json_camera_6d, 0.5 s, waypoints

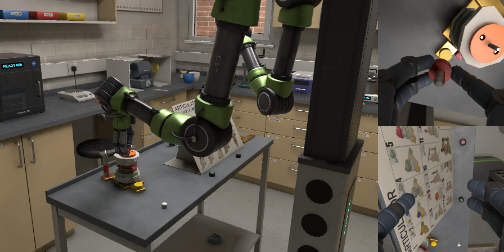R 141 -177 1479, -2 96 29, 86 17 -49, 61, tips 0 -40 146, 12 39 147, -12 38 147. L -217 81 1161, -1 92 39, 26 -37 89, 17, tips 0 18 145, 12 -16 146, -12 -15 147. Base. Camera 590, 2 -96 -29
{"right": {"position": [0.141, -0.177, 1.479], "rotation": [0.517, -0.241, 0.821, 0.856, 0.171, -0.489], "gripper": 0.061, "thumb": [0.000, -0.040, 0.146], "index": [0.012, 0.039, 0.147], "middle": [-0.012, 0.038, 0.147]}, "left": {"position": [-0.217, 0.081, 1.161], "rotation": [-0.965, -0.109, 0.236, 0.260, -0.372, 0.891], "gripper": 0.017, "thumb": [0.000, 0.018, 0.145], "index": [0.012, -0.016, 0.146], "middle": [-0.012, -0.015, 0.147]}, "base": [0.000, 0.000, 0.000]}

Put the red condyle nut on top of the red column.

{"right": {"position": [0.140, -0.177, 1.478], "rotation": [0.517, -0.242, 0.821, 0.856, 0.171, -0.489], "gripper": 0.062, "thumb": [0.000, -0.040, 0.146], "index": [0.012, 0.039, 0.147], "middle": [-0.012, 0.039, 0.147]}, "left": {"position": [-0.285, 0.050, 1.230], "rotation": [-0.983, 0.032, -0.182, -0.183, -0.304, 0.935], "gripper": 0.002, "thumb": [0.000, 0.012, 0.143], "index": [0.012, -0.009, 0.144], "middle": [-0.012, -0.011, 0.145]}, "base": [0.000, 0.000, 0.000]}
